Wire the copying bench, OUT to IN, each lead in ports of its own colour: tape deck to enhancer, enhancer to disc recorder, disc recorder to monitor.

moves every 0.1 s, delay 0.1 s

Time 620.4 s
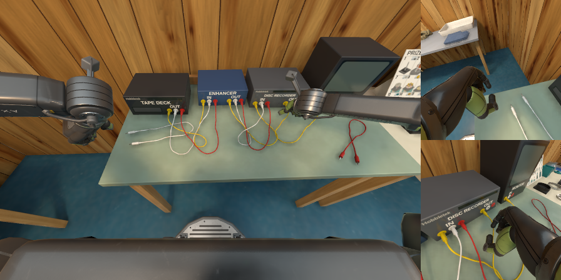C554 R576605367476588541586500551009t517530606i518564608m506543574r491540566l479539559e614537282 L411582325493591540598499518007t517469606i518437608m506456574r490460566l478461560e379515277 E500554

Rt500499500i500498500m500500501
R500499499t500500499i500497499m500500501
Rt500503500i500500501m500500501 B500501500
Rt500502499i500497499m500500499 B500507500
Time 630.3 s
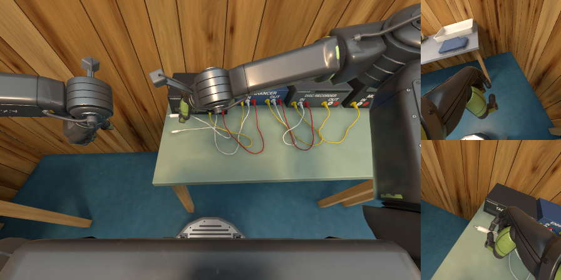C554 R474576336459591498495500600000t518536606i519553608m506544565r490542558l478541552e570516307 L412582325493591540598499518007t517469606i518437608m506456574r490460566l478461560e379515277 E500554

R509448495500506501500e507473485
R512449495499506501500e510476484
R516450494499506502500e512478483
R519450495500507502500
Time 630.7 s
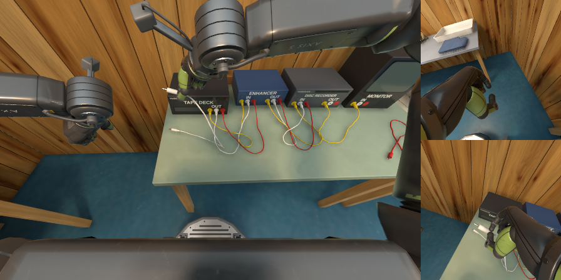C554 R478553334458591501504500600000t518536606i519552608m506544565r490542557l478541552e575505300 L412582325493591540598499518007t517469606i518437608m506456574r490460566l478461560e379515277 E500554

R522452495500508502500
R524453495500508503500
R527455495501508503500i500496498
R530456495501509503500
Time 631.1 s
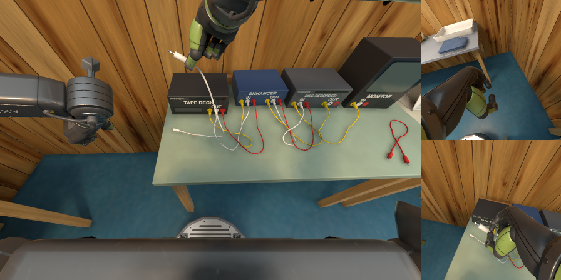C554 R488533332454589508517500599000t518536606i519552608m506544565r490542557l478541552e582498292 L412582325493591540598499518007t517469606i518437608m506456574r490460566l478461560e379515277 E500554

R531457495500510503500e517488478
R531457495500510503500e515489478
R531457495501509503500e514491479
R531458494501509503500
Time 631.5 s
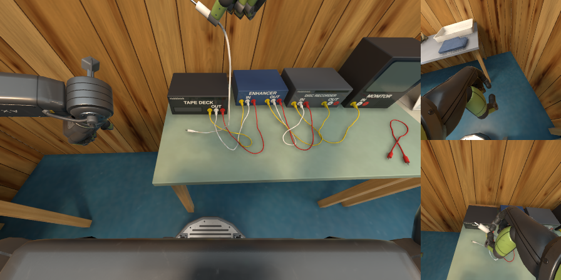C554 R502514331452586516531500595000t518536606i519552608m506544565r490542557l478541552e589494282 L411582325493591540598499518007t517469606i518437608m506456574r490460566l478461560e379515277 E500554

R531458495501509503500
R530458495501509503500
R530458495502509503500
R529460495502509503500
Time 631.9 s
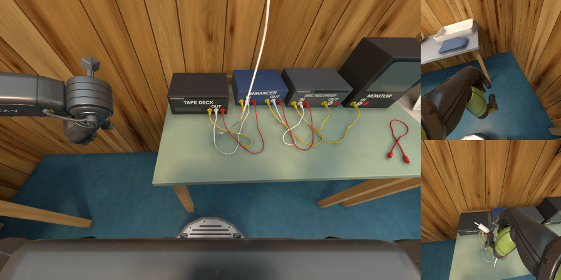C554 R515495329450583524544500590000t518536606i519552608m506544565r490542557l478541552e593491275 L411582325493591540598499518007t517469606i518437608m506456574r490460566l478461560e379515277 E500554

R523468496501507502500
R516477496501505501500
R508488498t500504499
R502496499
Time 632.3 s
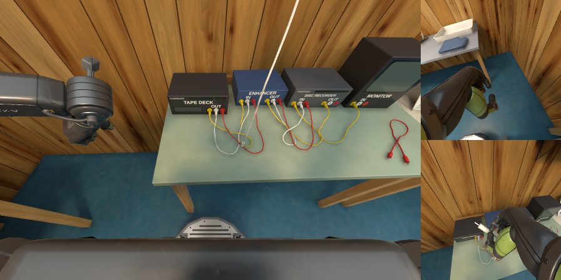C554 R522485328451582529551500586000t518536606i519552608m506544565r490542557l478541552e593489271 L411582325493591540598499518007t517469606i518437608m506456574r490460566l478461560e379515278 E500554

R500499499500501500500
Rt500504498
R501499499
hold
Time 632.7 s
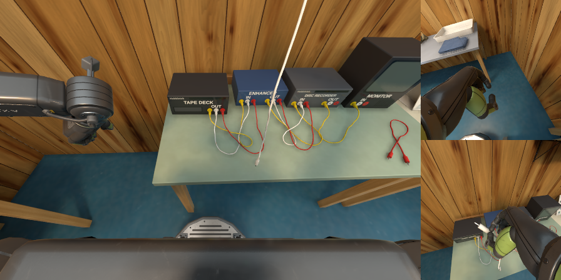C554 R522484328451582530552500586000t518537606i519553608m506544565r490542557l478541552e593488271 L411582325493591540598499518007t517469606i518437608m506456574r490460566l478461560e379515277 E500554

hold
hold
hold
hold
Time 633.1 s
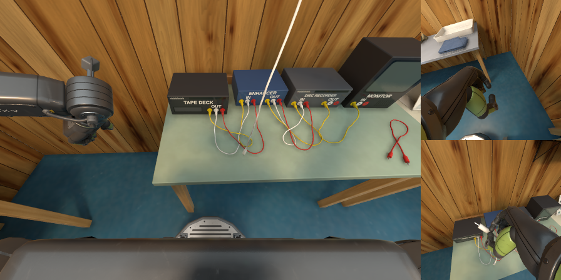C554 R522485328451582530552500586000t518537606i519553608m506544565r490542557l478541552e593488271 L411582325493591540598499518007t517469606i518437608m506456574r490460566l478461560e379515277 E500554

hold
hold
hold
hold
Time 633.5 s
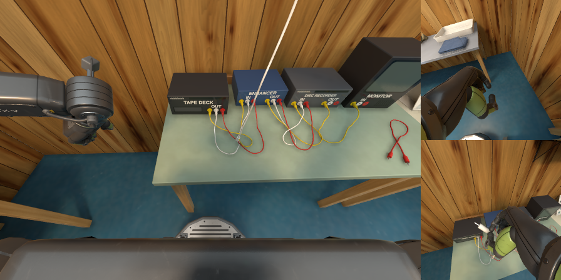C554 R522485328451582530552500586000t518537606i519553608m506544565r490542557l478541552e593488271 L411582325493591540598499518007t517469606i518437608m506456574r490460566l478461560e379515277 E500554

hold
hold
hold
hold
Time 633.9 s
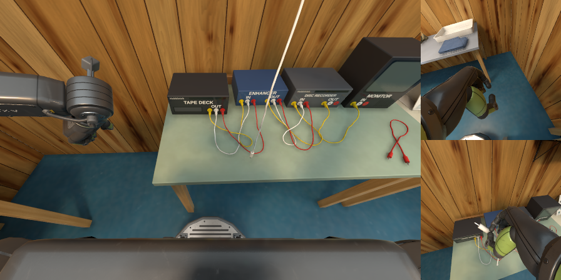C554 R522485328451582530552500586000t518537606i519553608m506544565r490542557l478541552e593488271 L411582325493591540598499518007t517469606i518437608m506456574r490460566l478461560e379515277 E500554

hold
hold
hold
hold
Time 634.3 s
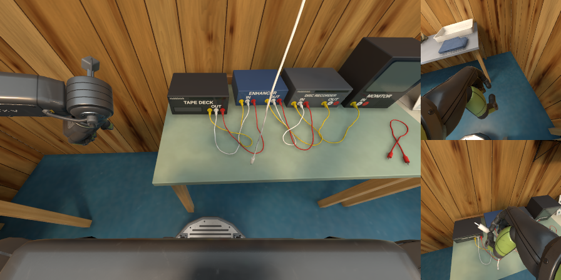C554 R522485328451582530552500586000t518537606i519553608m506544565r490542557l478541552e593488271 L411582325493591540598499518007t517469606i518437608m506456574r490460566l478461560e379515277 E500554

hold
hold
hold
hold
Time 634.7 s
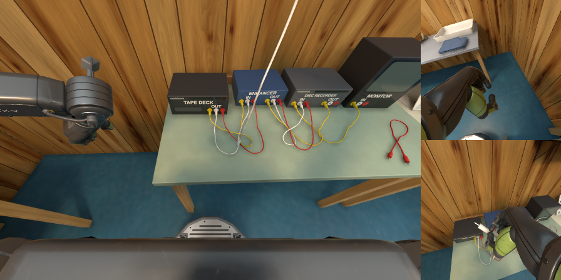C554 R522485328451582530552500586000t518537606i519553608m506544565r490542557l478541552e593488271 L411582325493591540598499518007t517469606i518437608m506456574r490460566l478461560e379515277 E500554

hold
hold
hold
hold
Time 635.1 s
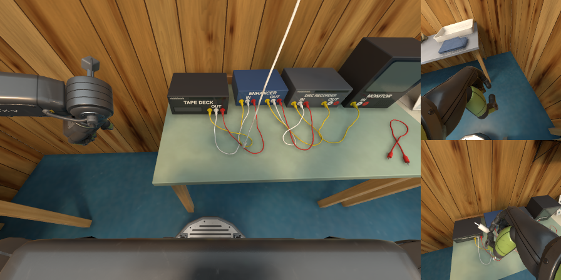C554 R522485328451582530552500586000t518537606i519553608m506544565r490542557l478541552e593488271 L411582325493591540598499518007t517469606i518437608m506456574r490460566l478461560e379515277 E500554

hold
hold
hold
hold
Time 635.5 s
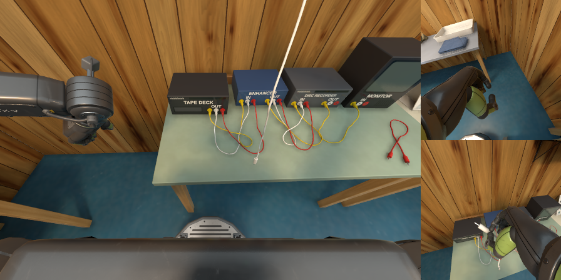C554 R522485328451582530552500586000t518537606i519553608m506544565r490542557l478541552e593488271 L411582325493591540598499518007t517469606i518437608m506456574r490460566l478461560e379515277 E500554

hold
hold
hold
B500499500
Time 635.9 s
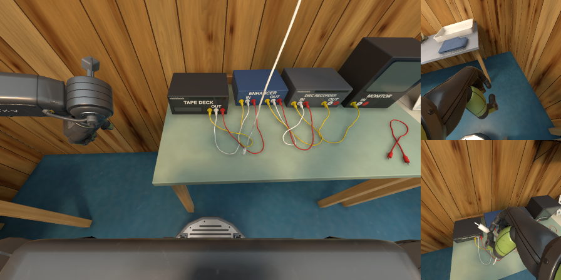C554 R522485328451582530552500586000t518537606i519553608m506544565r490542557l478541552e593488271 L411582325493591540598499518007t517469606i518437608m506456574r490460566l478461560e379515277 E500554

B500493500
B499483500
B499472500
B499462500
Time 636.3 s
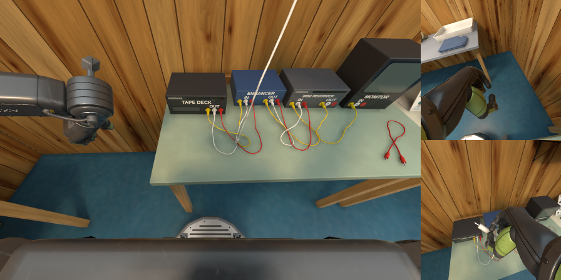C554 R523484328451582530552500585000t518537606i519553608m506544565r490542557l478541552e593489271 L413582325494591540598499518007t517469606i518437608m506456574r490460566l478461560e379514278 E500554

B499454499
B498447499
B498442500
B498439500
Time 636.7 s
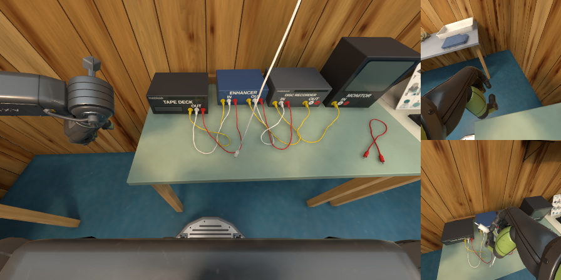C554 R523485328451582530552500586000t518537606i519553608m506544565r490542557l478541552e593489271 L412582325493591540598499518007t517469606i518437608m506456574r490460566l478461560e379515278 E500554

B498438499
B498438499
B498440500
B498444500
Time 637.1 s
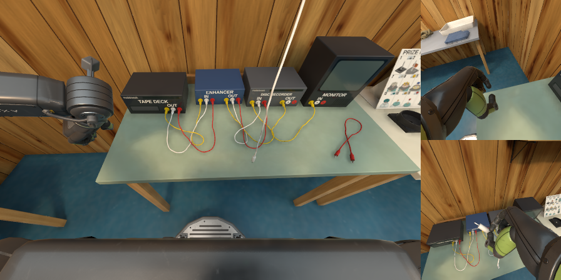C554 R522485328451582530552500586000t518537606i519553608m506544565r490542557l478541552e592488271 L411582325493591540598500518007t517469606i518437608m506456574r490460566l478461560e378515277 E500554

B499449500
B499457500
B499466500
B499475499
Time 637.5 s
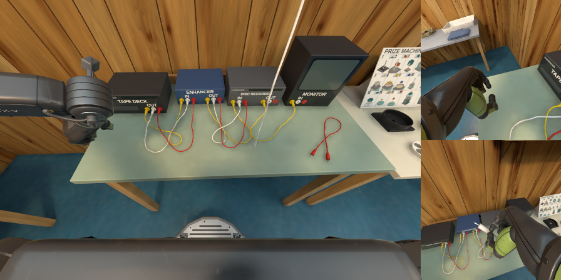C554 R522485328450582530552500586000t518537606i519553608m506544565r490542557l478541552e591488271 L411582325493591540598500518007t517469606i518437608m506456574r490460566l478461560e377515277 E500554

B499485499
hold
hold
hold
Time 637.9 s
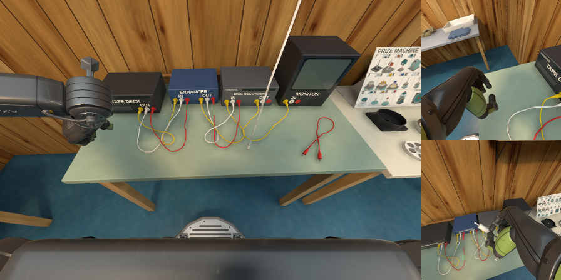C554 R522484328451582530552500586000t518537606i519553608m506544565r490542557l478541552e592488272 L411582325493591540598500518007t517469606i518437608m506456574r490460566l478461560e378515277 E500554

hold
hold
hold
hold
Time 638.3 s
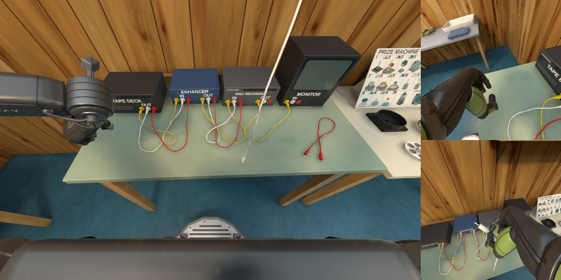C554 R522485328451582530552500586000t518537606i519553608m506544565r490542557l478541552e592488271 L411582325493591540598499518007t517469606i518437608m506456574r490460566l478461560e379515277 E500554

hold
hold
hold
hold
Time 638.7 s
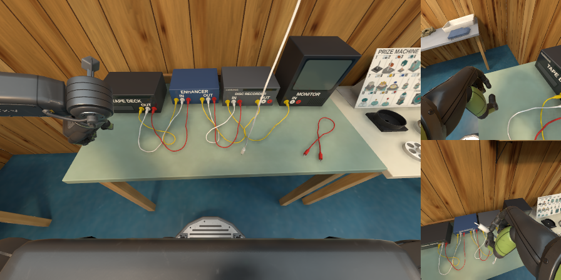C554 R522485328451582530552500586000t518537606i519553608m506544565r490542557l478541552e593488271 L412582325493591540598499518007t517469606i518437608m506456574r490460566l478461560e379515278 E500554

R504510497500503499500
R507521496499506498500
R510527496498508498500
R513529496498509498500
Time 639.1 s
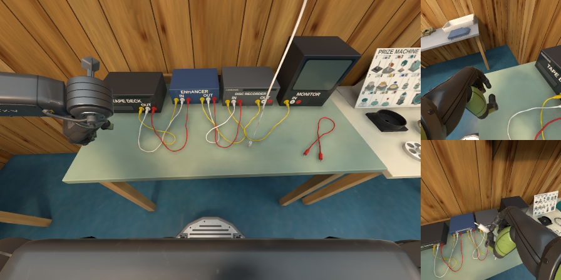C554 R525493328455583532558500581000t518537606i519553608m506544565r490542557l478541552e595490271 L411582325493591540598499518007t517469606i518437608m506456574r490460566l478461560e379515278 E500554

R519532496498512497500
R525535496498514497500
R531536497498516497500e515509493
R536536499497518498500t500505498i501495497m500501499e515510493
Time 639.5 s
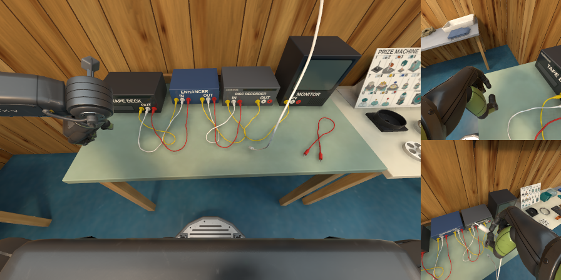C554 R536508327466586538574500567000t518537606i519553608m506544565r490542557l478541552e601494269 L411582325493591540598499518007t517469606i518437608m506456574r490460566l478461560e379515277 E500554

R538535499497519498500t500506497i501494496r499501499l500501499
R538536499497518498500t500507496i502493495m500501499
R536537501497518498500t500508496i502492495m500500499e513514497
R535538504497518498500t500509495e511509493
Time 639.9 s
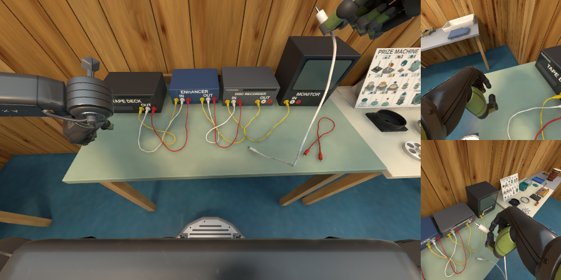C554 R552525327479588542590500544000t517537606i522552608m507545564r490543556l478542551e608500267 L411582325493591540598499518007t517469606i518437608m506456574r490460566l478461560e379515278 E500554

R533539507498516499500r500500499e509509496
R530539511498515499500t502509495e508512502
R527540517498513499500t503508496i497494497e503508505
R524541521498512499500t503507496i497495497e501508508
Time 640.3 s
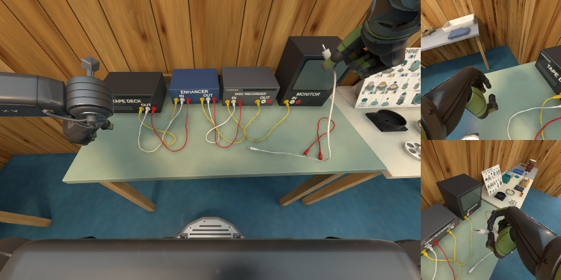C554 R566543332490590543597500523000t516537606i523551607m507545563r490543556l478542551e611505267 L411582325493591540598499518007t517469606i518437608m506456574r490460566l478461560e379515278 E500554

R521540524499510499500t502508496i497494496e499510514
R519540527499509500500t502509495i499492495
R517539528499508500500t502510495
R517540529499508500500
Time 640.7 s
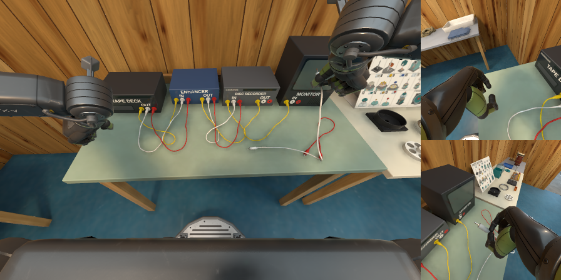C554 R576564345497591541600500507000t517537607i523552608m507545563r490543556l478542551e610510274 L411582325493591540598499518007t517469606i518437608m506456574r490460566l478461560e379515277 E500554

R517540529500507501500
R518540528501506503500
R519540526502504504500
R519540525502503506500e505528510
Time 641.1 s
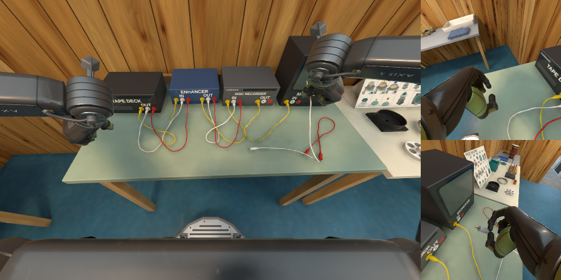C554 R584580356497591542600504500000t517537607i523551608m507545563r490543556l478542551e610519281 L411582325493591540598499518007t517469606i518437608m506456574r490460566l478461560e379515277 E500554

R521540525503502508500e508533506
R522540525504502509500
R522541524504501509500
R521540524504501509500
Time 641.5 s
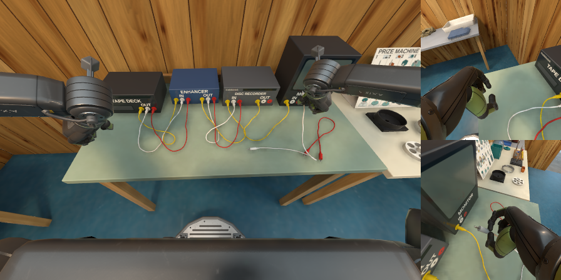C554 R593599367487588546599516497000t517537607i523551608m507545563r490543556l478542551e612531284 L411582325493591540598499518007t517469606i518437608m506456574r490460566l478461560e378515277 E500554

R517538524503501508500
R512535522503501506500
R507529518502500504500
R502521514
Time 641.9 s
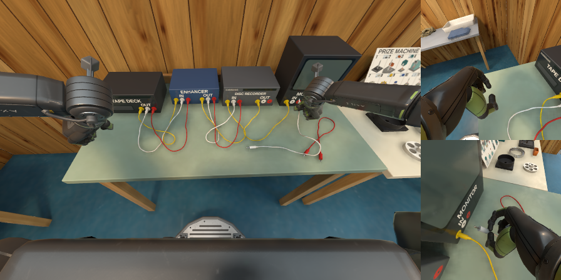C554 R599616376480585548597525496000t517537607i523551608m507545563r490543556l478542551e610540288 L411582325493591540598499518007t517469606i518437608m506456574r490460566l478461560e378515277 E500554

R500510508
Rt502508496
Rt502506497i497495497
Rt502505498i497496498
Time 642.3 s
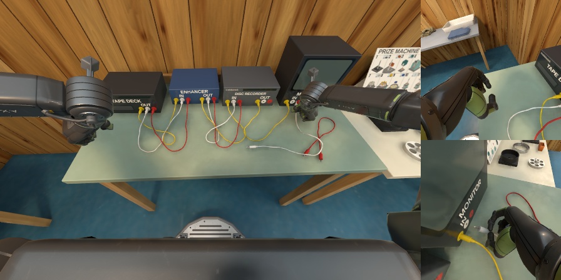C554 R599619379479585549597526497000t517537607i522551608m507545563r490543556l478542551e608542290 L411582325493591540598499518007t517469606i518437608m506456574r490460566l478461560e378515277 E500554

Rm500500501r500500501
Ri500495497l501500501
hold
hold
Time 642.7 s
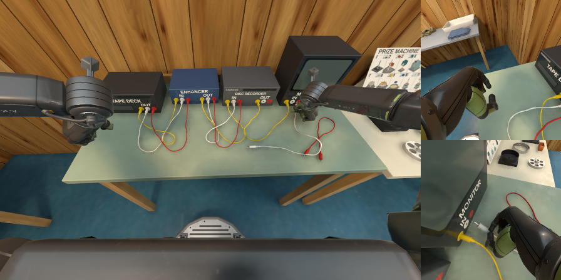C554 R599619379479585549597526497000t517537607i519552609m507545564r490543557l478542552e608542290 L411582325493591540598499518007t517469606i518437608m506456574r490460566l478461560e378515277 E500554

hold
hold
R499499499
hold
R499498499
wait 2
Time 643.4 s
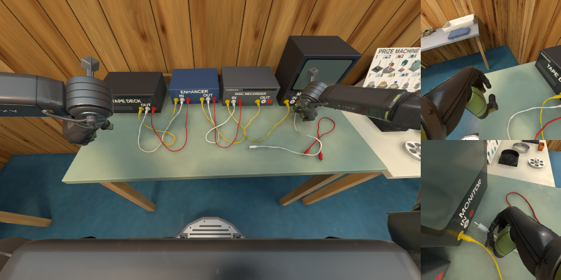C554 R599618379479585549597526497000t517537607i519552609m507545564r490543557l479542552e608542290 L411582325493591540598500518007t517469606i518437608m506456574r490460566l478461560e378515277 E500554

R500500501498496503500
R500501503495492505500
R500502504494491506500
R500502504494491506500
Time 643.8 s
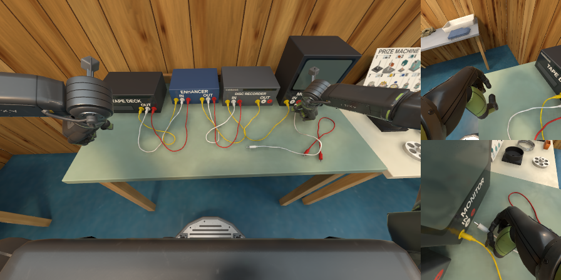C554 R599619380471586543595531502000t517537607i519552609m507545564r490543557l479542552e608542290 L411582325493591540598499518007t517469606i518437608m506456574r490460566l478461560e378515277 E500554

R500501504494491506500
R500501504494492505500
R500501504497495503500
R500500504499498501500
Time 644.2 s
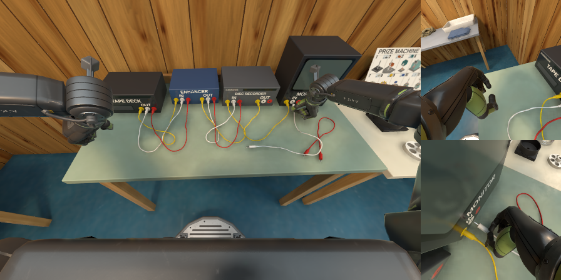C554 R598620381460586531591539511000t517537607i519552609m507545564r490543557l479542552e607544292 L411582325493591540598500518007t517469606i518437608m506456574r490460566l478461560e378515277 E500554

R500499504
R500498503
R500498502
hold
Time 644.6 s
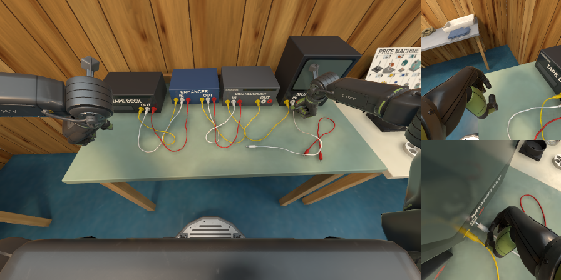C554 R599621383459586530591540511000t517537607i519552609m507545564r490543557l479542552e605545293 L411582325493591540598500518007t517469606i518437608m506456574r490460566l478461560e378515277 E500554

hold
hold
Rt500506497i501494496
Rt501507496
Rt501508496i502492495m500500499r500500499l500500499
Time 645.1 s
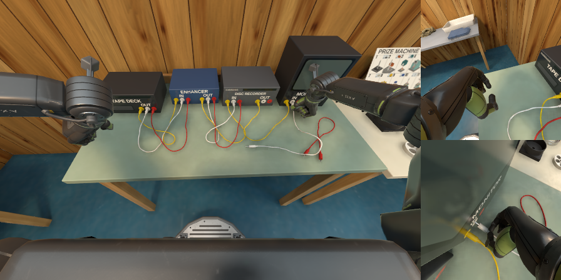C554 R599621383459586530591540511000t517537607i519552609m507545564r490543557l479542552e605545293 L411582325493591540598499518007t517469606i518437608m506456574r490460566l478461560e378515277 E500554

Rt501505497i501495497
R499498499501500500500t501506497i501494496
R500496500504500501500t501507496i500493495
R501494500507500501500t501505497i501495496
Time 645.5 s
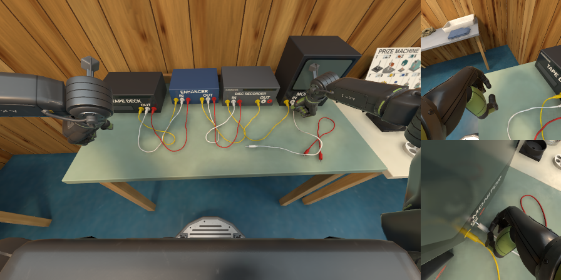C554 R598620383459585532591540512000t517537607i519552609m507545563r490543556l478542551e606545292 L411582325493591540598499518007t517469606i518437608m506456574r490460566l478461560e378515277 E500554

R502493501509500501500i501494496m500500501l500500501
R501493502509500501500t501506497e507496492
R500494504506500501500t501507497i501492495
R499496506t502508496i502491494m500500499l501500500
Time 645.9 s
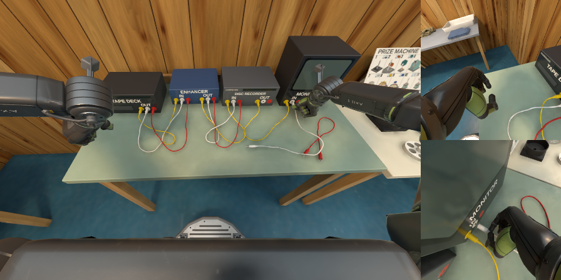C554 R599618385458580541590539517000t517537606i519553609m507545564r490543556l478542552e609544290 L411582325493591540598500518007t517469606i518437608m506456574r490460566l478461560e378515278 E500554

R498497509t502509496
R497497510t502510495i502489493
R497497511
R496496513i502489493
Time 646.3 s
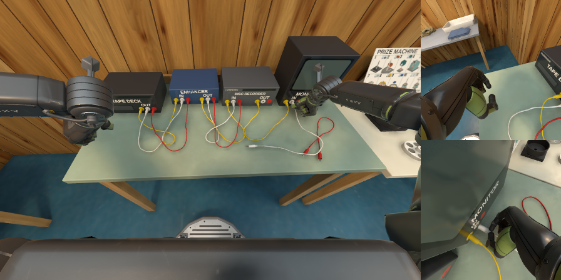C554 R599619387458581541591539516000t517537606i520553609m507545563r490543556l478542551e608545292 L411582326493591540598499518007t517469606i518437608m506456574r490460566l478461560e379515279 E500554

R496495514
hold
hold
R495496511
R494496510
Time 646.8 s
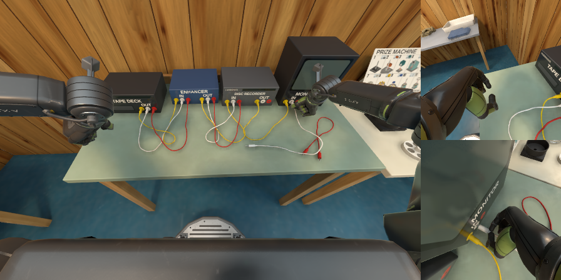C554 R599619387458581541591539516000t516537606i519553609m507545563r490543556l478542551e607545293 L411582326493591540598499518007t517469606i518437608m506456574r490460566l478461560e379515279 E500554

R494495512
R494494513
R493496513
R492498514
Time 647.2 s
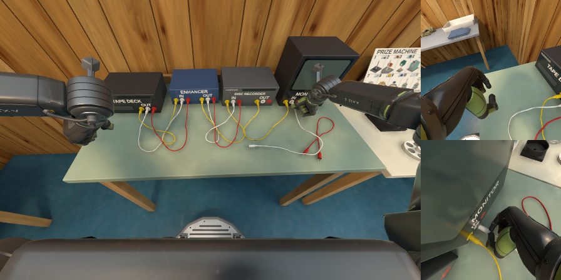C554 R599619387458581541591539515000t516537606i519553609m507545563r490543556l478542551e607545293 L411582326493591540598500518007t517469606i518437608m506456574r490460566l478461560e378515279 E500554

R492497515
R493496516
hold
hold
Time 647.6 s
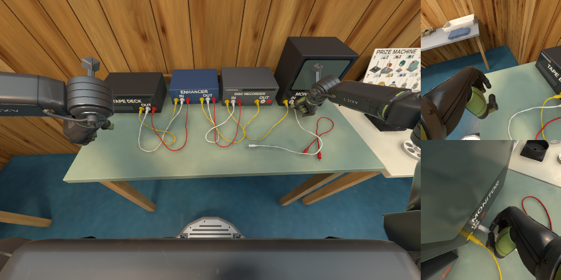C554 R599619387458581541591539515000t516537606i519553609m507545563r490543556l478542551e607545294 L411582326493591540598499518007t517469606i518437608m506456574r490460566l478461560e378515280 E500554

hold
R492496515
R491496514
R490497515
R490498516
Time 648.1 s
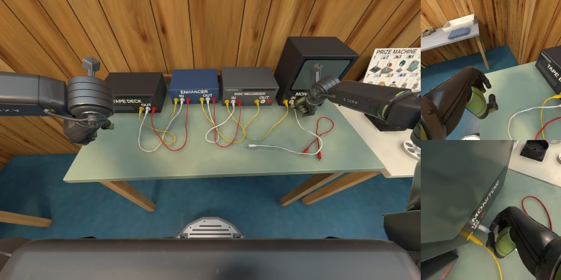C554 R599619387458581541591539515000t516537605i519553609m507545563r490543556l478542551e607545293 L411582326493591540598500518007t517469606i518437608m506456574r490460566l478461560e378515279 E500554

R491496516
R492493516
R492494517
R492496516
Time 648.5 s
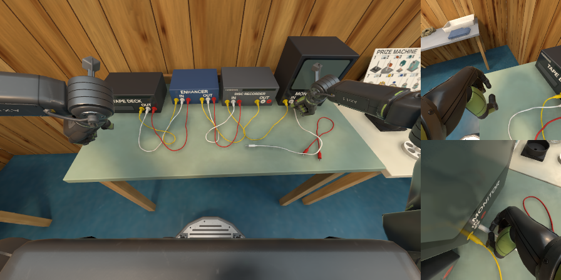C554 R598619388458581541591539515000t516537605i519553609m507545563r490543556l478542551e606545294 L411582326493591540598500518007t517469606i518437608m506456574r490460566l478461560e378515279 E500554

hold
R493496513
hold
hold
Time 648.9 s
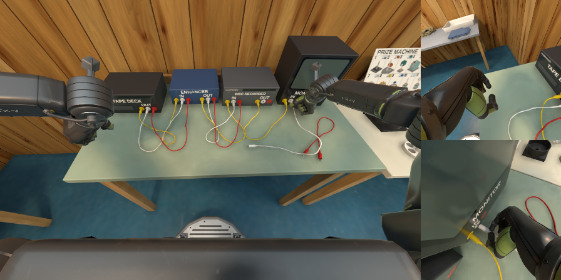C554 R598618389458581542591539516000t516537606i519553609m507545563r490543556l478542551e606545294 L411582326493591540598500518007t517469606i518437608m506456574r490460566l478461560e378515278 E500554

hold
hold
hold
hold
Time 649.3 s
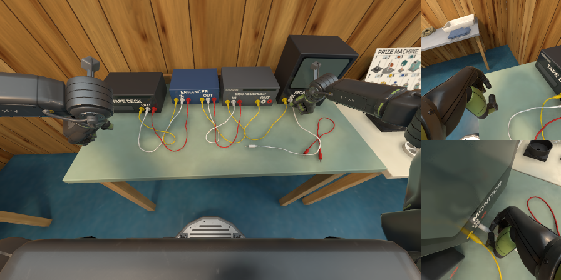C554 R597618389458580542591539516000t516537606i519554609m507545563r490543556l478542551e605545294 L411582325493591540598500518007t517469606i518437608m506456574r490460566l478461560e378515278 E500554

hold
R498498500500500500500
R499499496
hold
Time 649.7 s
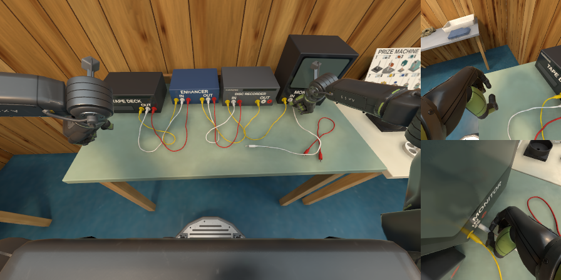C554 R597618389458580542591539516000t517538606i519554610m507545563r490543556l478542551e606545293 L411582325493591540598500518007t517469606i518437608m506456574r490460566l478461560e378515277 E500554

R500499498
R500499498
hold
hold
Rt501508496i502491493m500500501
